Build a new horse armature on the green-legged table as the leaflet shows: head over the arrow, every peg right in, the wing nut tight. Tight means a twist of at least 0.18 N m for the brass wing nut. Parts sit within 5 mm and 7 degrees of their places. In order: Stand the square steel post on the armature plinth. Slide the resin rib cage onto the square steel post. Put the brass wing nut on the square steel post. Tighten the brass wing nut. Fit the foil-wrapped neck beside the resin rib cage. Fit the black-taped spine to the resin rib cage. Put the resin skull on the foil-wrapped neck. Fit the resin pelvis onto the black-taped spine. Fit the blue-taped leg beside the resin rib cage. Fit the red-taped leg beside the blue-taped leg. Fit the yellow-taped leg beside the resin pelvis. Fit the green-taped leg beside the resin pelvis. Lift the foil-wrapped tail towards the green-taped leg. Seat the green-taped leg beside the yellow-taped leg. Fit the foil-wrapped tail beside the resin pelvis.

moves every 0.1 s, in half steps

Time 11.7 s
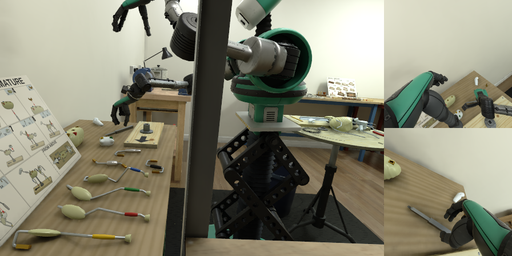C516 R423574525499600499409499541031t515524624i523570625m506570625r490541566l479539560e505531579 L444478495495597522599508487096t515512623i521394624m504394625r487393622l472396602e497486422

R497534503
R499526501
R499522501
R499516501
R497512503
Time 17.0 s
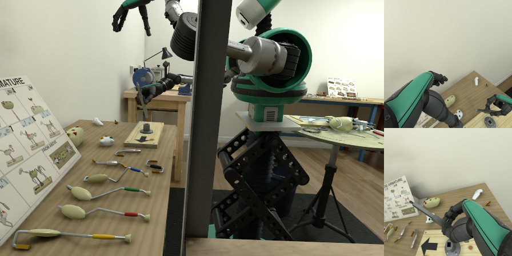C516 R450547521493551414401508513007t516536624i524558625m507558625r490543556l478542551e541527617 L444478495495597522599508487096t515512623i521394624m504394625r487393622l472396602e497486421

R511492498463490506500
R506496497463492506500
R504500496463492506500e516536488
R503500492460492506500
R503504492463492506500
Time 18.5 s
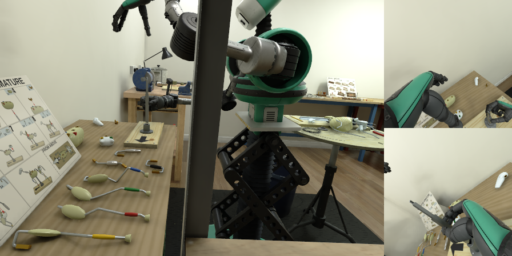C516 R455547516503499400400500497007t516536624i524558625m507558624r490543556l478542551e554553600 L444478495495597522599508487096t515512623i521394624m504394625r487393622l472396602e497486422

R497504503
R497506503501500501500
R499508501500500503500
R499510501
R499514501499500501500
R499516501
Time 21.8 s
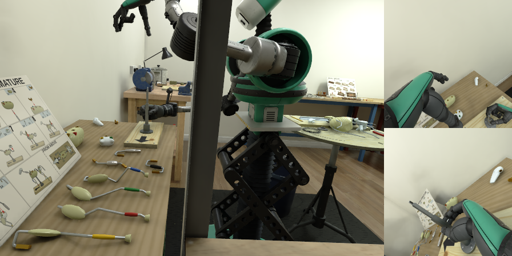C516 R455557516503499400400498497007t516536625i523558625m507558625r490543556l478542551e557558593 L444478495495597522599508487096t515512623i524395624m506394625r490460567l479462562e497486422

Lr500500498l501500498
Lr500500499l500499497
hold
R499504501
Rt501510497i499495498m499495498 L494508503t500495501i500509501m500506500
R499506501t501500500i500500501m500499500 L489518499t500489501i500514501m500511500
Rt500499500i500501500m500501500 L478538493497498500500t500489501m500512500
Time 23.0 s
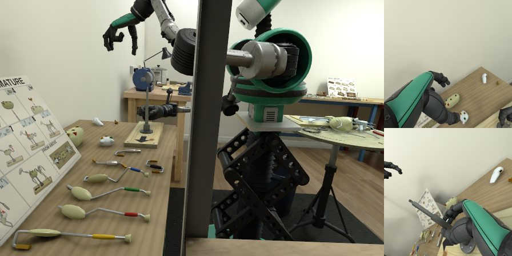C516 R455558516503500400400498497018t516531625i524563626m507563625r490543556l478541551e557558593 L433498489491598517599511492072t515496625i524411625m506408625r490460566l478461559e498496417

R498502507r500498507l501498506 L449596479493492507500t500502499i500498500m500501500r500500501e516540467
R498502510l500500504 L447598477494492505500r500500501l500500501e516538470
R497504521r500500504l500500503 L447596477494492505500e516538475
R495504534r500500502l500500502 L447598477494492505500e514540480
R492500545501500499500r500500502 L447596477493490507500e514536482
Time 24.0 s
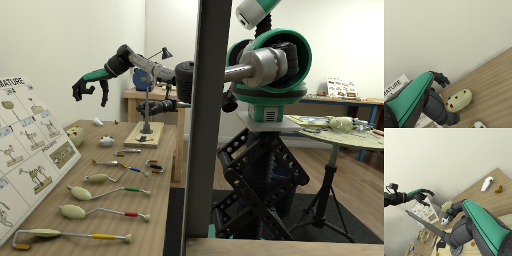C516 R452556528503504400400499497030t515525624i524569626m506569625r490541566l478539559e557554599 L408547476480598503598520504074t515498624i524409625m506409625r490460566l479461560e501515417

R497504503 L450592477493492507500e505526509
Rl501500500 L454586482495492507500e504522510
L463570485495492507500
L472552490
L480528496497498503500
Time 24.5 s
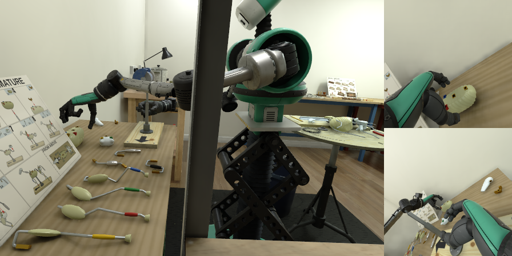C516 R452556529503505400400499497030t515525624i524569626m506569625r490541566l479539559e556554599 L399565471476597498597524509074t515498624i524409625m506409625r490460566l479461560e500520423

hold
hold
hold
L496510501
L493518501
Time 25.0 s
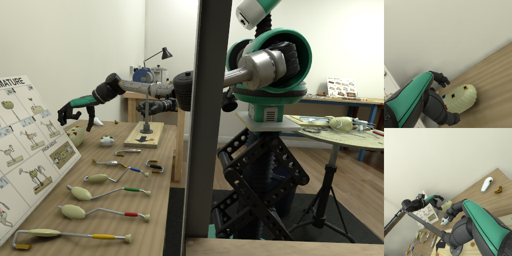C516 R452556529503505400400499497030t515525624i524569626m506569625r490541566l479539559e556554599 L398568471475597497596525509074t515498624i524409625m506409625r490460566l479461560e500521424

L489530499
L486538499503500500500
L487540501
L487536501
L490530501
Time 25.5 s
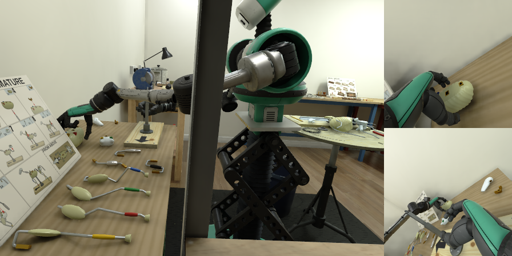C516 R452556528503505400400499497030t515525624i524569626m506569625r490541566l479539559e556554599 L395576470475597498596525510074t515498624i524409625m506409625r490460566l479461560e500524427

L491524502
L493516501
L494512503
hold
hold
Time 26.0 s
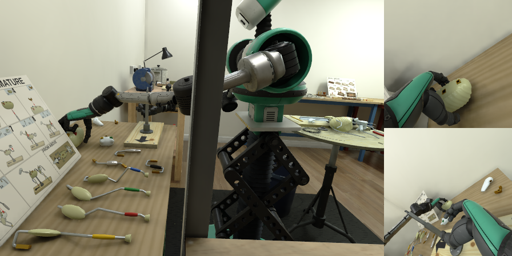C516 R452556529503505400400499497030t515525624i524569626m506569625r490541566l479539559e556554599 L395578470475597498596525510074t515498624i524409625m506409625r490460566l479461560e500525429

hold
Lt500493500i500505500m500505500
hold
Lt500493500m500505500
Lt500494500i500505500m501505500
Lt500495500i500505500m501505500
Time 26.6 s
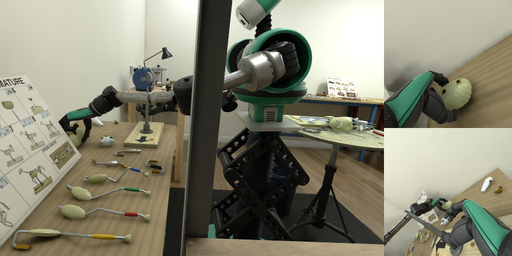C516 R452556529503505400400499497030t515525624i524569626m506569625r490541566l479539559e556554599 L395578470475597498596525510059t515489624i524416625m506416625r490460566l479461560e500525429

Lt500495500i500505500m500505500
Lt500501500i500505500m500505500
Li500505500m500505500
Li500505500m500500499
Lt500495500i500501500m500501500
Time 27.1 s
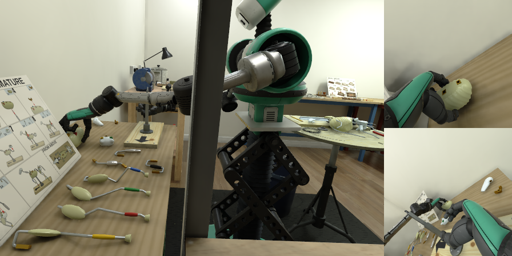C516 R452556529503505400400499497030t515525624i524569626m506569625r490541566l479539559e556554599 L395578470475597498596525510055t515490624i524422626m506420625r490460566l479461560e500525429

Lt500488500i500501500m500502500r500500498l500500498
Lt501483499i499503499m500506499r500500497l501500497
Lt501485499i499505500
Li499508499m500508498r500500497l501499497
Lr500500497
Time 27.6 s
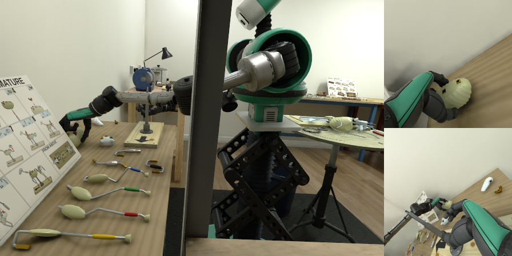C516 R452556529503505400400499497030t515525624i524569626m506569625r490541566l479539559e556554599 L395578470475597498596525510052t515487625i523421626m507420625r490460562l479460556e500525429

Ll500500498
Lr500500497l500500498
hold
Li500506499r500499497l500499498
L496504501
hold
Lt500486498r500499498l500499498
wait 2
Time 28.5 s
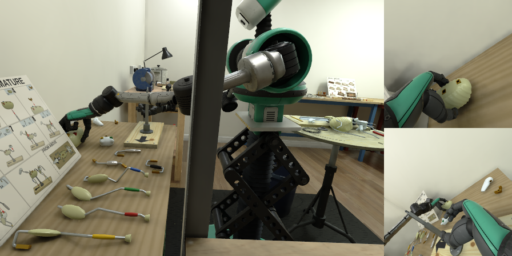C516 R452556529503505400400499497030t515525624i524569626m506569625r490541566l479539559e556554599 L395578470475597498596525510052t515487624i524421625m507421625r490459556l478459551e500525429

R495496510502500496500 L496500501m499507499r499499499
R492484518505502493500 L496494501
R488468532509506489500 L497478503
R486456542514508485500 L501460504
R486448547515510484500 L512440511e504478456
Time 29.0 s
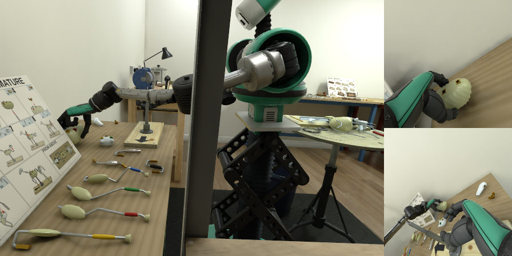C516 R450549535499512401400508502030t515525624i524569626m506569625r490541566l479539559e555546608 L395573470475597498596525510052t515487624i524421625m506421625r490458556l478459551e500524427

R486450545515510484500 L526428514501500499500
R488462535509508486500 L544422525503502497500
R490474525508504491500 L556420530504502499500
R494490514 L565420536504502499500
R497498508 L569420538504502496500
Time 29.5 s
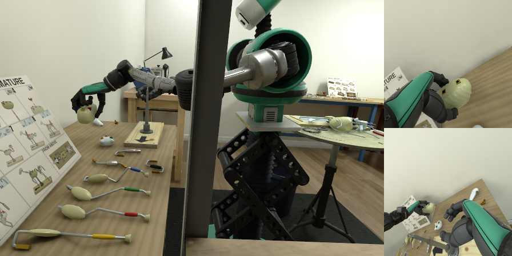C516 R448541541496520402402516507030t515525624i524569626m506569625r490541566l479539559e553531618 L408553476475597501596524510052t515487624i524421625m506421625r490458556l478459551e502519418

L570422539504502496500e509476462
L571422541504502496500e506474468
L571424544e504476475
L571426546503502497500e501480486
L571430549503504497500e499478493
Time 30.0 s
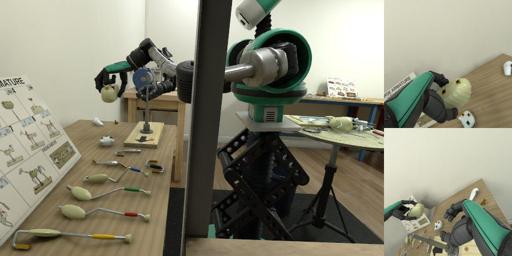C516 R448541541496520402401516507030t515525624i524569626m506569625r490541566l479539559e553531618 L427534486477597505597523509052t515487624i524421625m506421625r490458556l478459551e501514415

L574434552e494476500
L575436557500504497500
L573440561497504497500
L568448570496504498500
L564462577494504500500
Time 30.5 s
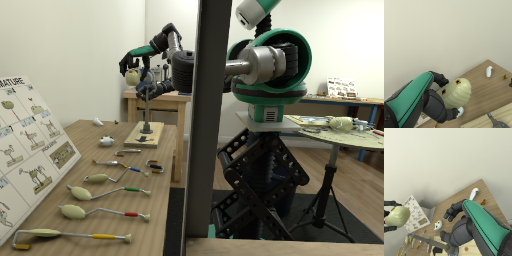C516 R448541541496520402402516507030t515525624i524569626m506569625r490541566l479539559e553531618 L446519501478597505597522505052t515487624i524421625m506421625r490458556l478459551e497508421

L557480578493504501500
L546498572490504501500
L528514555e493492531
L516522536496502501500
L505522517
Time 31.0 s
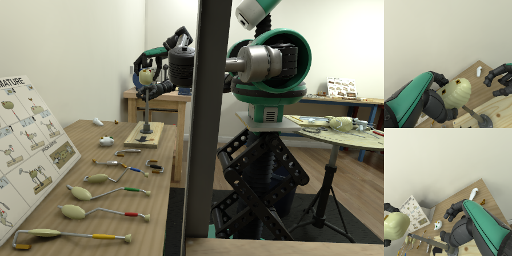C516 R448541541496520402402516507030t515525624i524569626m506569625r490541566l479539559e553531618 L455520514476597500597524502052t515487624i524421625m506421625r490458556l478459551e494505434

L501518507
hold
hold
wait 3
L497502503499498499500
L500502503
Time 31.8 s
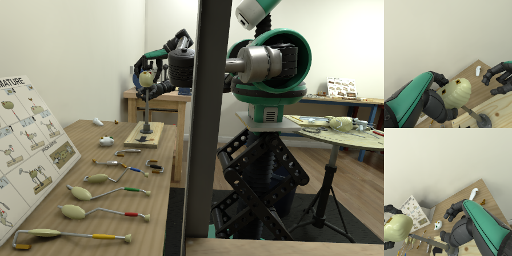C516 R448541541496520402402516507030t515525624i524569626m506569625r490541566l479539559e553531618 L455522514477597500597523502052t515487624i524421625m506421625r490458556l478459551e494506435

L503502506496498498500e501490489
L503502506e501486489
L500502506497498500500e501488486
hold
hold
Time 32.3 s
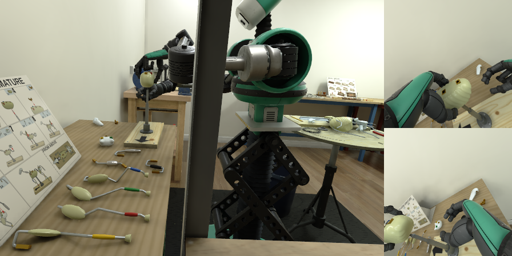C516 R448541541496520402401516507030t515525624i524569626m506569625r490541566l479539559e553531618 L456522514477597497597523503052t515487624i524421625m506421625r490458556l478459551e494504436

hold
hold
L498498504
hold
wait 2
L500502503
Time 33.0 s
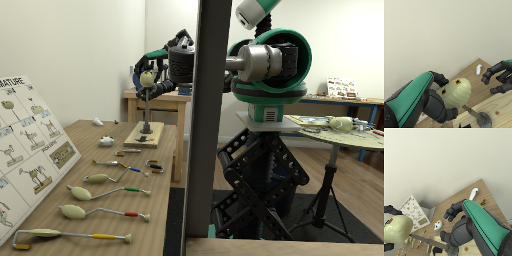C516 R448541541496520402402516507030t515525624i524569626m506569625r490541566l479539559e553531618 L456522514477597497597523503052t515487624i524421625m506421625r490458556l478459551e494504436

L500506503
L497510503
L497512503
L497512503
L497514503
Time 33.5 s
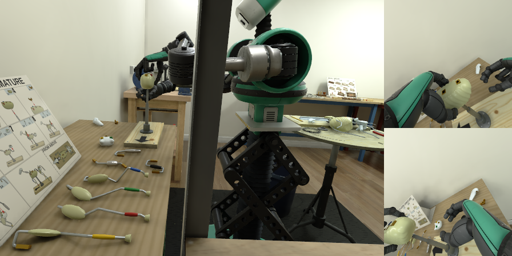C516 R448541541496520402402516507030t515525624i524569626m506569625r490541566l479539559e553531618 L456524514477597497597523503052t515487624i524421625m506421625r490458556l478459551e494505435

L497514503
L497512503
L497512503
L497512503
L500514503
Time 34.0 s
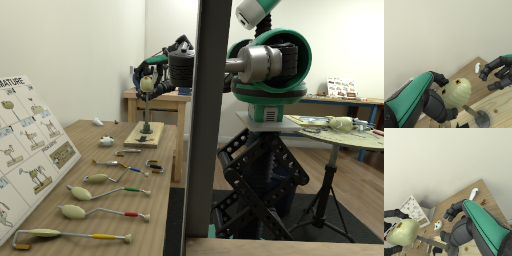C516 R448541541496520402402516507030t515525624i524569626m506569625r490541566l479539559e553531618 L456528514477597497597523503052t515487624i524421625m506421625r490458556l478459551e494506435

L500512503
L497514503
L497512503
L497512503
L497512503
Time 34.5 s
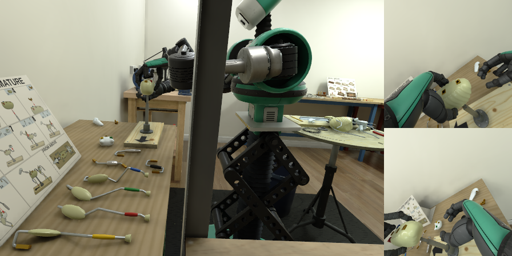C516 R448541541496520402402516507030t515525624i524569626m506569625r490541566l479539559e553531618 L456531514477597497597523503052t515487624i524421625m506421625r490458556l478459551e494508435

L497514503
L499514501
L499512501500502500500
L497512503
L498512504
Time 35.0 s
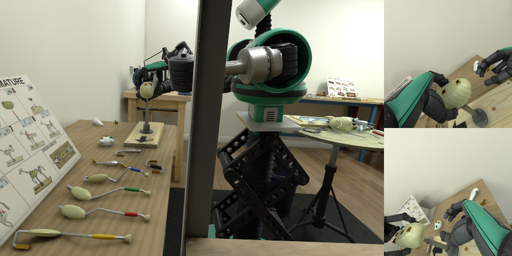C516 R448541541496520402402516507030t515525624i524569626m506569625r490541566l479539559e553531618 L456534514477597498597523502052t515487624i524421625m506421625r490458556l478459551e495510434

L498514504
L498514504
L499514501
L499512501
L499512501
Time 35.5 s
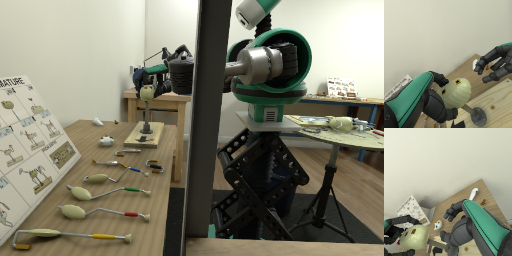C516 R448541541496520402402516507030t515525624i524569626m506569625r490541566l479539559e553531618 L456537514477597498597523502052t515487624i524421625m506421625r490458556l478459551e495511433

L497512503
L497514503
L497514503
L497512503
L498510504t502485498i498506500m501507498r500499500e502498482
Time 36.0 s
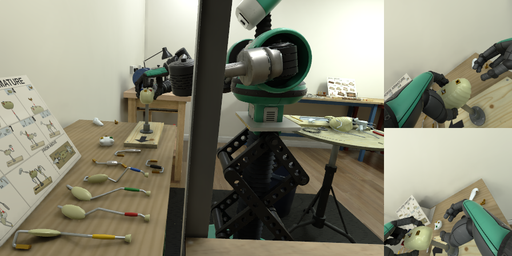C516 R448541541496520402402516507030t515525624i524569626m506569625r490541566l479539559e553531618 L456540514477597498597523502052t515487624i524421625m506421625r490458556l478459551e496513433

L498508504
hold
hold
R493506504504498502500t500498500i500501500m500502500 L499504501t500489499i500505500m500505499
R487510506508496503500 Lt500496500i500502500m500502500
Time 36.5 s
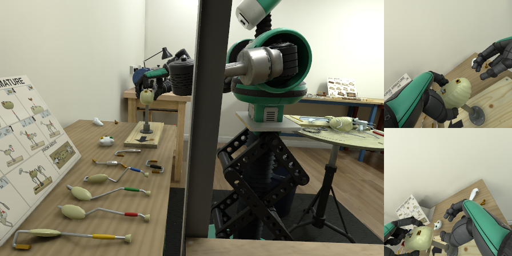C516 R448542541497522402401515507031t515524624i524570626m507570625r490541566l479539559e553531618 L456541514477597498597523502052t516487624i523421626m507420625r490457556l478459551e496512433

R478514512517492507500 Lt500501500i500499500m500499500
R471518515522486510500i500501500 L497502503t500501500i500499500m500499500
R464522516528484513500 L496502504t500502500i500498500m500498500
R461524516530482513500 L494502503t500502500i500498500m500498500
R459524518533482513500 L494502503t500506500i500494500m500495500r500501501l500501501
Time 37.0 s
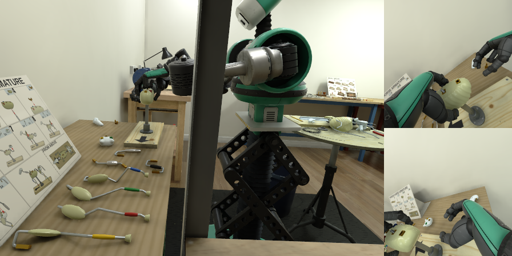C516 R441547544506542410400505496033t515523624i524571626m507571625r490541566l479539559e544533615 L456541514477597498597523502057t516490624i523418626m507418625r490457556l478459551e495512433

R459524518533482513500 L494502503t499508500i500491500m500491500r500500503l501502503
R460526515533482513500 L494500503r500501504l501502505
R460524515533482513500 L496494504m499495500r500502507
R461524513535482515500 L498484504
R461524513533482516500 L501474501r500501505l500500502
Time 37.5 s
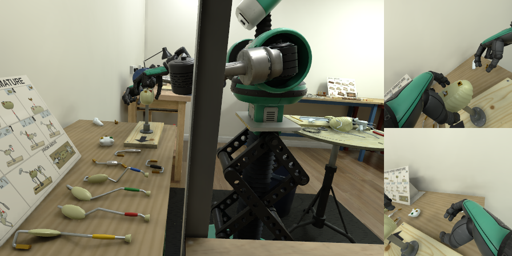C516 R432553548512567427402496480033t515523624i524571626m507571625r490541566l479539559e532533609 L456538514477597498597523502073t515497624i523410626m506409625r490460563l479461556e495512433

R461526513533482516500 L505460493501500499500r500500502l500500502
R461524513533482513500 L507452481504500496500r500500502
R463524512533484513500 L505454458509502495500t500499500l500500502
R463524512533482513500 L498462435513504491500e523494409
R463526512533482516500 L488474414518504490500e538502386
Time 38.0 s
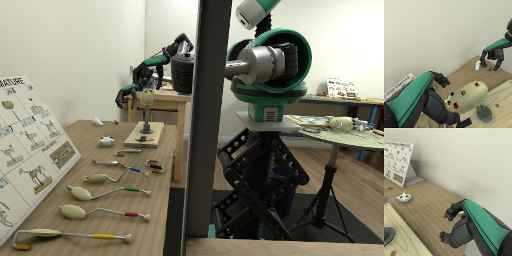C516 R423559552512586451407492463033t515523624i524571626m507571625r490541566l479539559e521531603 L457527504481598505598519502073t515497624i523410626m506409625r490460566l478461559e497509424

R461524511533482516500 L477482405519504488500i501500500l501500501e549508381
R463528512533482513500 L466494405519504488500e559514389
R463526512533482513500 L453496411516504488500
R463526512533482516500 L445498420513504491500
R463528512533482516500 L444498435512502492500
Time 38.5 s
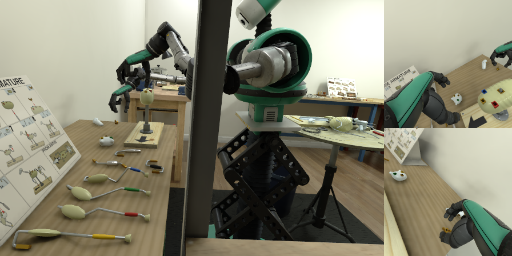C516 R415565555507597477415494448033t515523624i524571626m507571625r490541566l479539559e512527596 L448525483490598519599510501073t515497624i524410626m506409625r490460566l479461559e508511402

R464526511530484513500 L455498452509502495500
R468524510526486511500 L468500470506502497500
R475518509521490508500 L482502486
R484512506514492506500
R491508505
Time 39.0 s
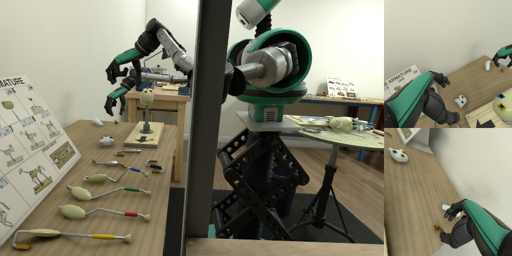C516 R408569557500600498421498438033t515523624i524571626m507571625r490541566l479539559e507525590 L442524476493597524600508500073t515497624i524410626m506409625r490460566l479461559e511511398

hold
R496504504
hold
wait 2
R496510501
R496518501
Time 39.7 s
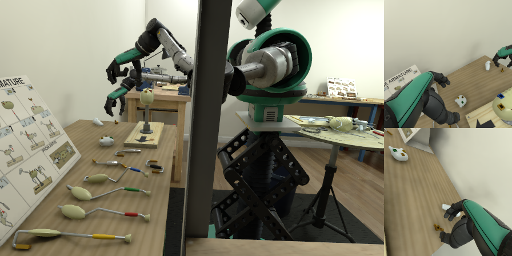C516 R408570558499600498422498438033t515523624i524571626m507571625r490541566l479539559e507525590 L442524476492597524600508500073t515497624i524410626m506409625r490460566l479461559e511511399

R497530500
R497536500
R497538500501500499500
R497534503
R496528501
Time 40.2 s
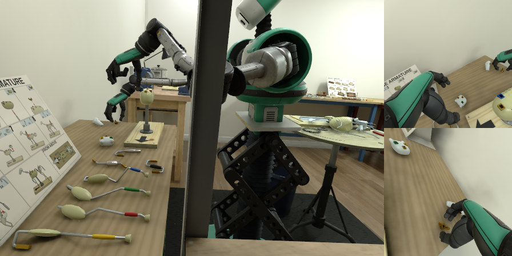C516 R408578557500600499422499438033t515523624i524571626m507571625r490541566l479539559e507528588 L442524476492597524600508500073t515497624i524410626m506409625r490460566l479461559e511511399

R496522504
R496516501
R496512501
R496510501
R496506504
